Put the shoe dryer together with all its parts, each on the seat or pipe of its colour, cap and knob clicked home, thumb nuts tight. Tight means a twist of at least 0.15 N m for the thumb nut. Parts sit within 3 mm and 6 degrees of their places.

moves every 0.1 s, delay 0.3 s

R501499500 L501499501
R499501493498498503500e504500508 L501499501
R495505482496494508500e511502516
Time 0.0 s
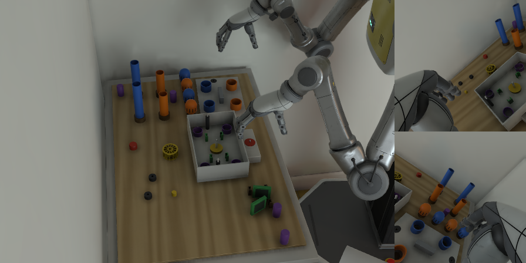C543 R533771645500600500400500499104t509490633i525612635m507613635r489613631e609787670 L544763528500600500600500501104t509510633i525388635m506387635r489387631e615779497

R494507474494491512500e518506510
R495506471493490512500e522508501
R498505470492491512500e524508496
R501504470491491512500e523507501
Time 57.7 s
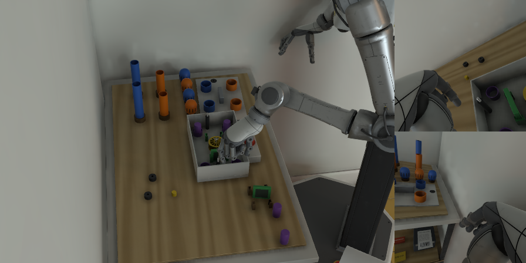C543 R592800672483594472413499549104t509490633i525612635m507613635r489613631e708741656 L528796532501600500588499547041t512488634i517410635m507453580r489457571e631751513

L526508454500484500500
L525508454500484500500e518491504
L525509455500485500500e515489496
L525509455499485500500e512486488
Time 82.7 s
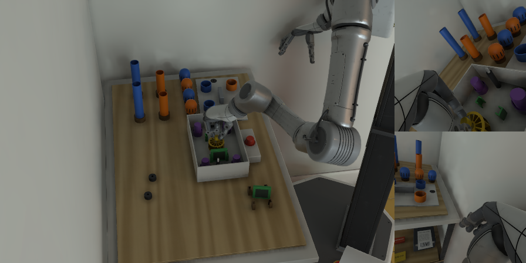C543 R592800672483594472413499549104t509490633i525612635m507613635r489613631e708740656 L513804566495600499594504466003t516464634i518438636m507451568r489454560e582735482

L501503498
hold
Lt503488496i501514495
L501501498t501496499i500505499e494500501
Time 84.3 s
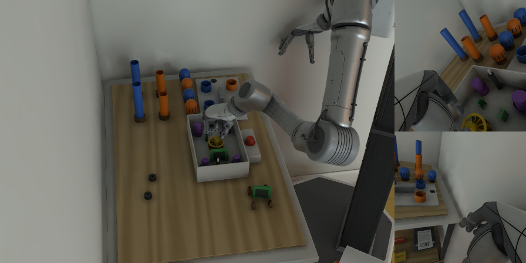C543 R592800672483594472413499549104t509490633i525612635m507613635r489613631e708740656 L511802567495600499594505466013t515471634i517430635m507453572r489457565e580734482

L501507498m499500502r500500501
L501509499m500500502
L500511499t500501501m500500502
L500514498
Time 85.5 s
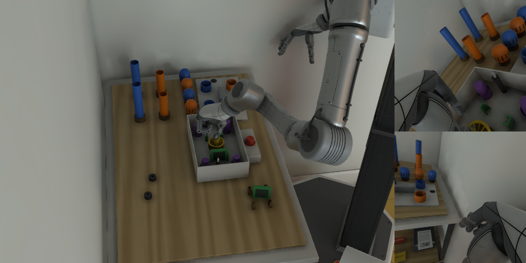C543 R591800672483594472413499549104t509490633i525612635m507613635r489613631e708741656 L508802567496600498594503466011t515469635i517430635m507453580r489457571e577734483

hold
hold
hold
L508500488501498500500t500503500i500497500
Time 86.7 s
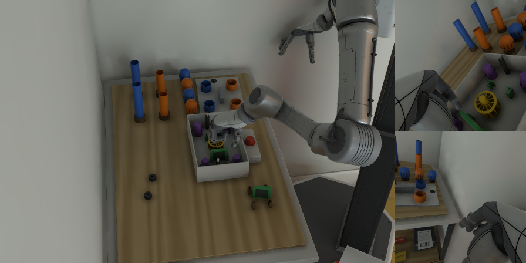C543 R592800672483594472413499549104t509490633i525612635m507613635r489613631e708740656 L520799551497600499597503474031t513482634i516417635m507453580r489457571e591724472

L531503460500494499500e535477492
L529505461500494499500e534479495
L526507464500494499500e532484499
L521511472500495499500e525492502
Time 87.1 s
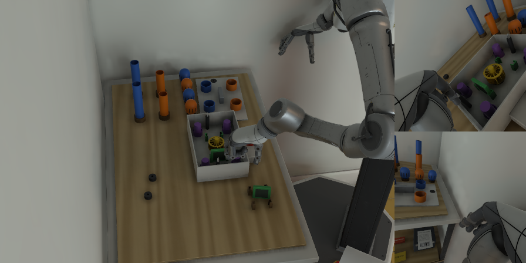C543 R592800672483594472413499549104t509490633i525612635m507613635r489613631e708741656 L534799534499600500599501483047t512492634i516406635m507453580r489457571e608712465

L515513480500496500500
L507509489500498500500
hold
hold
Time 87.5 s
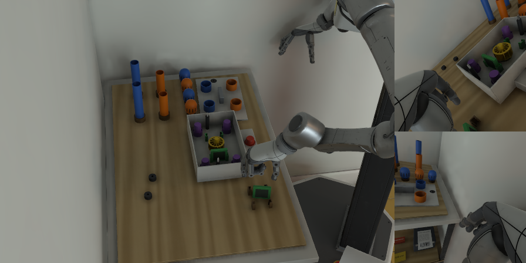C543 R592800672483594472413499549104t509490633i525612635m507613635r489613631e708740656 L545802519500600500600500491047t511493634i516406635m507453580r489457571e622704464

hold
L501508499t500501500i500502500
L501515499t500498500i500505500
L501515499
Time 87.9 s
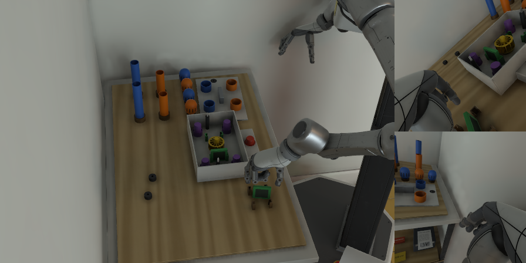C543 R592800672483594472413499549104t509490633i525612635m507613635r489613631e708741656 L546804517500600500600500493047t511493634i516406635m507453580r489457571e625705465

L500512499i500505500
L500510499t500498500i500505500
L501508498i500505500
L501504498i500505500
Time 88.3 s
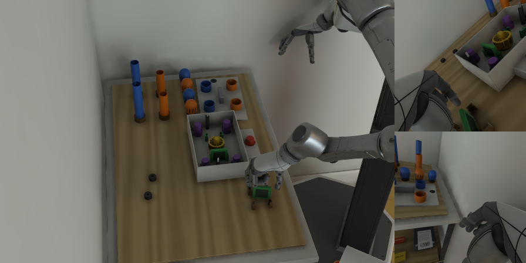C543 R592800672483594472413499549104t509490633i525612635m507613635r489613631e708741656 L547808517500600500600500493044t512492634i516410635m507453580r489457571e626709467

Lt500499500i500505500
L500501499i500505500
Lt500499500i500505500
Lt500499500i500505500
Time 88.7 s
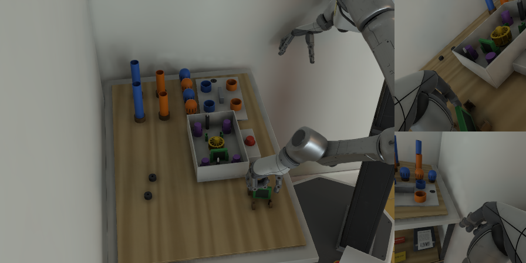C543 R592800672483594472413499549104t509490633i525612635m507613635r489613631e708741656 L547811517500600500600500493040t512490634i516416635m507453580r489457571e627711468

L501499499t500498500i500505500
L501490499t500501500i500502500
L500478500500499500500t500494499i501507498m500500499r500500499e492485490
L497467504500497500500t501487499i502513497m500500496r500500497e488481487
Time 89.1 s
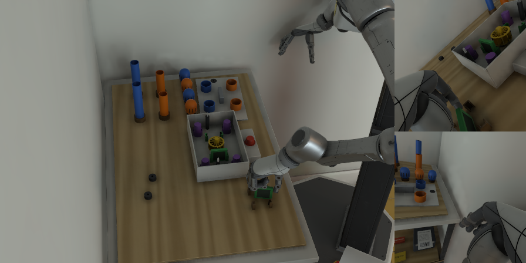C543 R592800672483594472413499549104t509490633i525612635m507613635r489613631e708741656 L546811517500600500600500493037t512490634i516421636m507453580r489457571e627711468

L494460510500496500500t501482498i502516496e485482488
L489460519500496500500t501483499m500500497r500500497e479492491
L484464529500496500500t501481498i501517496m500500497r500500497e472507496
L478474537500496500500t501481498m500500497r500500497e466528505
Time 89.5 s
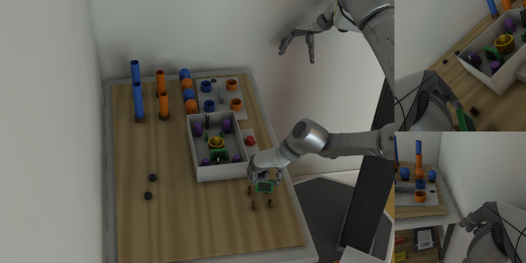C543 R592800672483594472413499549104t509490633i525612635m507613635r489613631e708741656 L546802518500600500600500495035t512489634i517424635m507453578r489457570e625705465

L475483543500496500500t501481498m500500497r500500497e462544515
L474492546500496500500t501482498m500500497r500499497e460555525
L474498546500496500500t501482498m500500497r500499497e460559534
L473502547500496500500t501482498m500500497r500499497e461558541
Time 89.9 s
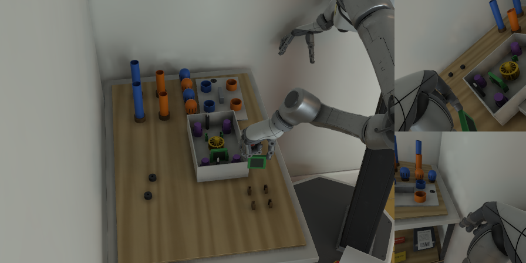C543 R592800672483594472413499549104t509490633i525612635m507613635r489613631e708741656 L539787530500600500600500502034t512488634i516424635m507453574r489457566e615707463

L473504547501496500500t501482498m500499497r500499498e461554547
L474507546501496500500t501482498r500499498e462548550
L475510545500496500500t501482498m500499498r500498499e464542552
L476515542500496500500t501482498e469534551
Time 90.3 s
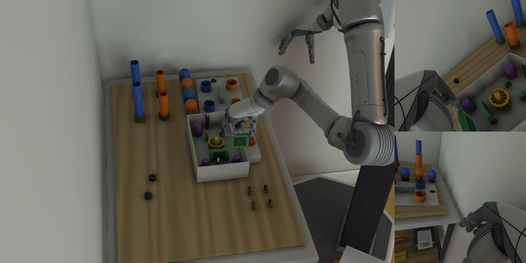C543 R592800672483594472413499549104t509490633i525612635m507613635r489613631e708741656 L527785551500600500600500508034t512488634i516424635m507453570r489456562e599730476

L479520537501496500500t501482498e475527546
L486524525501497500500t501482498e485518534
L493525513500498500500t501482498e493511522
L498516504t501482498
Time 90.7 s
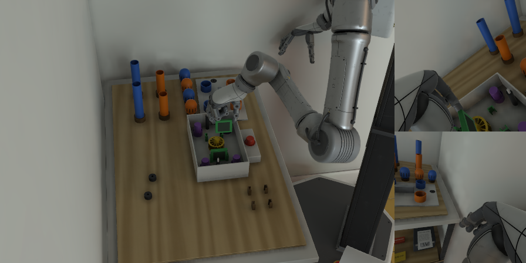C543 R592800672483594472413499549104t509490633i525612635m507613635r489613631e708740656 L516790571500600500599500514034t512488634i516424635m507452568r489454560e585748497

L500505500501499501500t500482498
Lt500482498
Lt500482498
L500500498t500482498
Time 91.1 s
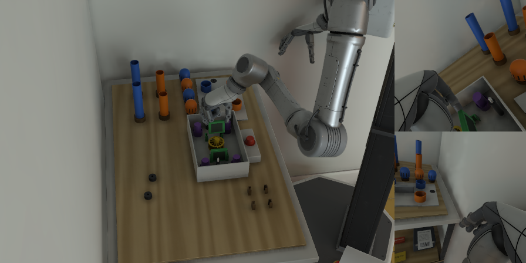C543 R592800672483594472413499549104t509490633i525612635m507613635r489613631e708740656 L512799579501600499598499518034t512488634i516424635m507452567r489453560e582753506

L497499497502499501500t500482498
L495499496504499502500t500482498
L497502496503499502500t500482498
L499505497t500482498
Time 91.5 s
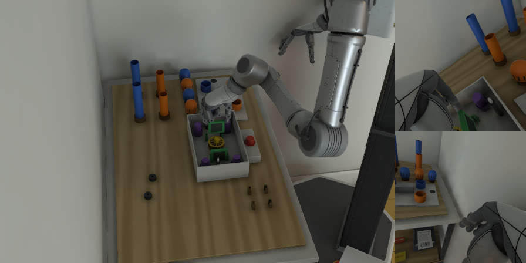C543 R592800672483594472413499549104t509490633i525612635m507613635r489613631e708740656 L512799579500600500598500518034t512488634i516424635m507452567r489453560e582753506

L500507499t500482498
L501507499t500482498
L501508499t500482498
L501510499t500482498
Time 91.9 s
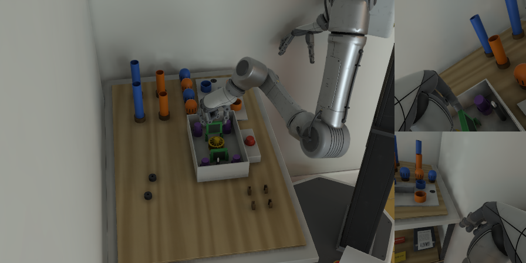C543 R592800672483594472413499549104t509490633i525612635m507613635r489613631e708741656 L510800578498600504598501520034t512488634i516424635m507452567r489453560e583752505

L501511499501500500500t500482498
L501510498t499482498i503518496
L500508498t499482498
L500505499t499482498
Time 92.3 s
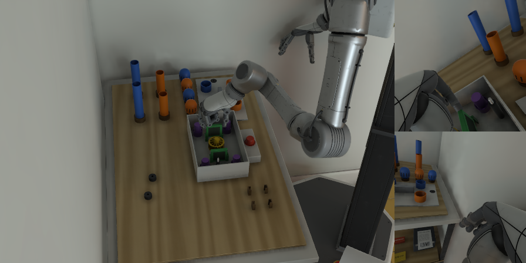C543 R592800672483594472413499549104t509490633i525612635m507613635r489613631e708741656 L510803579498600504598501520034t512488634i516424635m507452567r489453560e584753506

Lt499482498
L501501499t499482498i502517496
Lt499482498
Lt499482498
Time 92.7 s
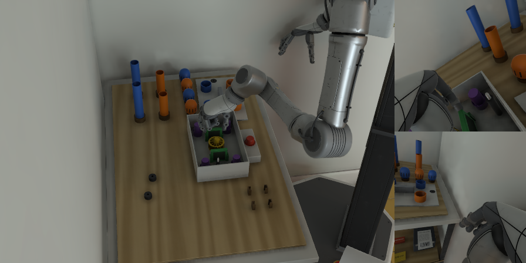C543 R592800672483594472413499549104t509490633i525612635m507613635r489613631e708741656 L510807579498600504598501520034t512488634i517424635m507452567r489453560e585753506

Lt499486499i501513497
L502501499t500495500i501504499
L503500499t500501500i500499500
L504500499
L504501499t500501500
L503501500t500502500i500501500e496500502
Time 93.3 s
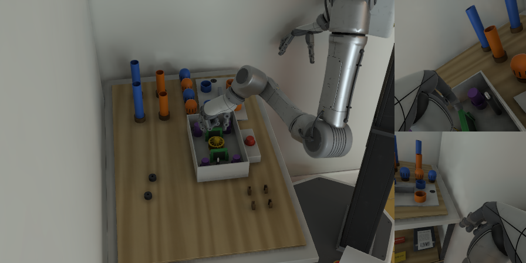C543 R592800672483594472413499549104t509490633i525612635m507613635r489613631e708741656 L510807579498600504598501520035t512489634i517422635m507452567r489453560e585753506

L503499500t499504500i501500500
L502492499t499505500i500495500m500501504r500501503
L501485498t499503500i500491500m500501506r500501506
L497483498t500500499i500491500m500500508r500501506
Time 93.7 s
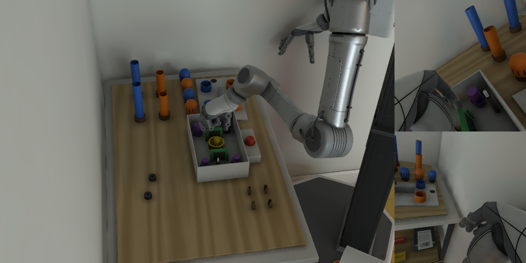C543 R592800672483594472413499549104t509490633i525612635m507613635r489613631e708740656 L511807579498600504598501520039t512490634i516418636m507452567r489453560e586753506

L494486497t501498500i500495500m500500507r500501506
L496492498t501497500i500499500m500500506r500502505
Lt501497501i500501500
Lt501497500m500500502r500501502
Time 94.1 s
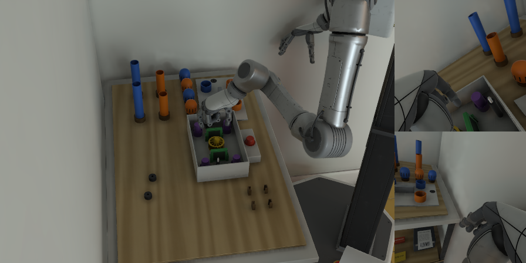C543 R592800672483594472413499549104t509490633i525612635m507613635r489613631e708740656 L511801579498600504598501520046t511493634i517409636m507452575r489455566e585753505

Lm500500501
L500500498
L500500498t500502500i500497500m500500505
Lt498509501i503490501m499495524
Lt497516500i506483500m498471547
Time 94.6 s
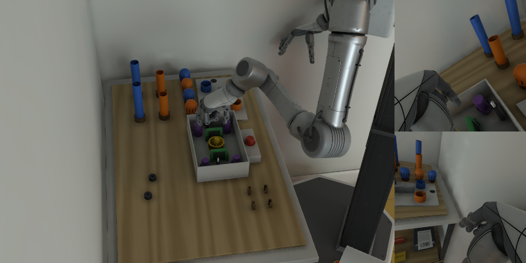C543 R592800672483594472413499549104t509490633i525612635m507613635r489613631e708740656 L510800579498600504598501520041t512489634i517409636m507453580r489457571e584752505

Lt497518499i506483499m499444548
Li506489498m501446529
Lt499506499i504495499m502462508
Lm501483500
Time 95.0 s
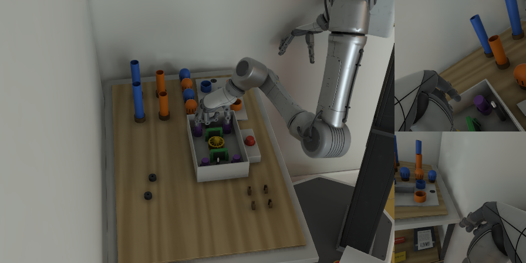C543 R592800672483594472413499549104t509490633i525612635m507613635r489613631e708740656 L510800578498600504598501520068t510501634i521396636m504439618r489457571e584752505

hold
L501499501t500498501i500504501m501503500
L503495511500501500500t501495501i500507501m501508500
L504491524499502500500t501492501i500509500m500511500e487509523
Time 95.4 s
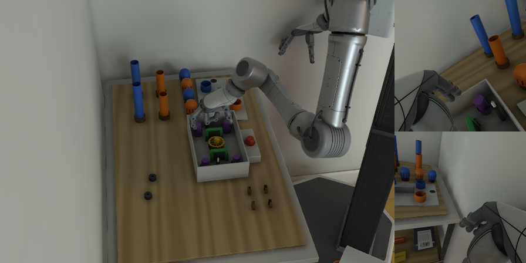C543 R592800672483594472413499549104t509490633i525612635m507613635r489613631e708740656 L510800579498600504598501520104t509510633i526387635m506389635r489457571e584752505

L506494538499502500500t502490501i500510500m500511500e484513535
L508499548499502499500t501493500i500510500m500511500e485516544
L509504552499503499500i500510500m500511500e486515549
L509506553499503499500t501498499i500510500m500511500e487512550
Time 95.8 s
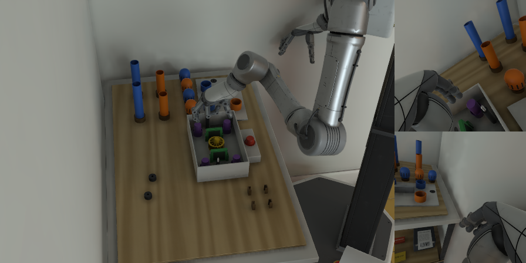C543 R592800672483594472413499549104t509490633i525612635m507613635r489613631e708740656 L511797586498600504598502518091t510504634i526397636m507397635r489457571e582754509

L509507553500503499500t501494500i500510500m500511500e489509550
L509508553500503500500t501491500i500510500m500511500e490507549
L509510551500503500500t502491500i500511500m500511500e491504548
L508512546500503499500t501491500i500511500m500505500e493502545
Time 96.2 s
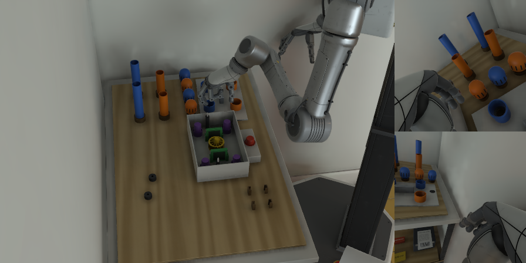C543 R592800672483594472413499549104t509490633i525612635m507613635r489613631e708740656 L515799609499600502599500514071t511498634i526410636m507411635r489457571e577760528

L506514535500502499500t502491500i500506500m500505500e495500535
L505515524500502500500t502490500i500505500m500504500
L503510511t502489500m500503500
L501503502t500498499i500503499
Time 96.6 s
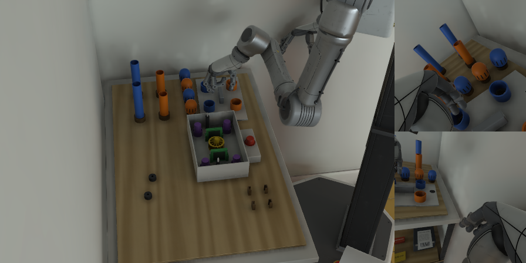C543 R592800673483594472413499549104t509490633i525612635m507613635r489613631e708740656 L518804631500600500599500510047t512486634i526423636m507422635r489457571e574762547

Lt500494499i500504499m500504499r500500499
Lt500498500i500499500m500501500r500500501
L500501499t501496500i500500501m500501500
L500507499t501497500i500503500m500503500r500500501
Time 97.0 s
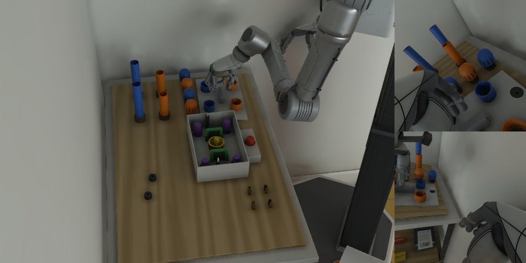C543 R592800672483594472413499549104t509490633i525612635m507613635r489613631e708740656 L519807636500600500600500509034t514477634i526428635m507426635r489457571e574762553

L500513499500499500500t501496500i500506500m500505500
L500515499i500506499m500505500
L501513499t501497500i500505500m500505500
L501510498t501497500i500505500m500505500
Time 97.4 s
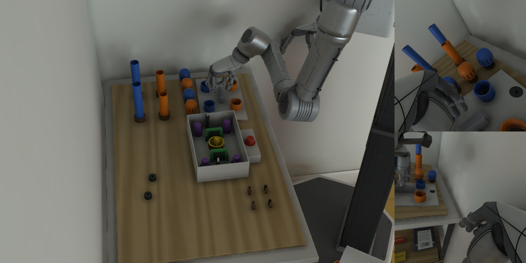C543 R592800672483594472413499549104t509490633i525612635m507613635r489613631e708740656 L519810636500600500600500509027t515473634i526429636m507429635r489457572e574762553

L501506498t501497500i500504500m500505500
L501503499t501497501i500505500m500505500
Lt501496501i500501500m500499500
Lt501496500i500499500m500498500
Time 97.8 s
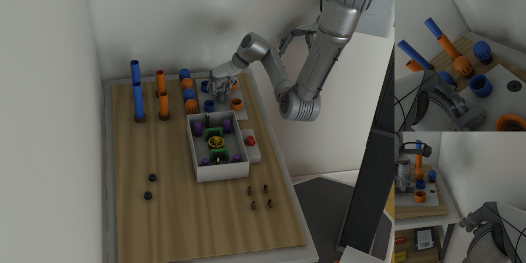C543 R592800672483594472413499549104t509490633i525612635m507613635r489613631e708740656 L519815636500600500600500510017t515469634i526436636m507435635r489457572e575762554

Lt501493498i499504499m500504499r500500499
Lt502481493i498512496m499512495r500500497
Lt503470487i497518493m499517492
Lt504467485i496518492m499517491r500500497
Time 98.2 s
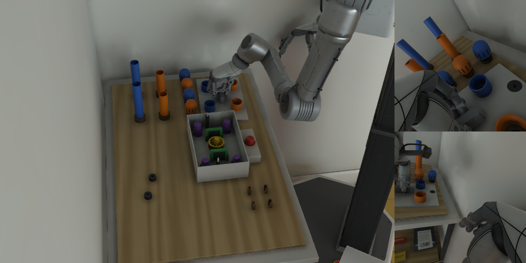C543 R592800672483594472413499549104t509490633i525612635m507613635r489613631e708740656 L519815636500600500600500510014t516466635i526436636m507436635r489457572e575762554

Lt504466485i496518492r500500497
Lt504467485r500500497
L500498499t503467485r500500497
L500490499t504467485r500499497
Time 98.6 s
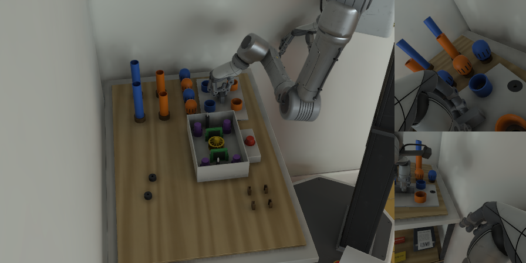C543 R592800672483594472413499549104t509490633i525612635m507613635r489613631e708740656 L519815636500600500600500510009t516464634i525439635m509439635r489456568e575762554

L500480498t504467485m496517491r500499497e494499503
L501469497t504467485r500499497e493498502
L500460495t504467485r500499497e494498504
L499454491500499500500t504467485e494498503
